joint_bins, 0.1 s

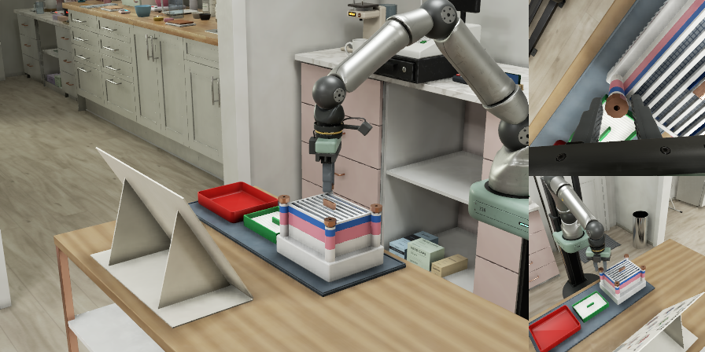R joints 34 34 32 89 -19 62 -132, 585 -120 153, 0 0 -100, 72 69 0, 33. Torso joints 467. Base. Camera 1656 1224 771, -52 -79 -33, -83 56 -2

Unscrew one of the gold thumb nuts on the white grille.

121 126 118 128 134 126 167 91 128 128 128 128
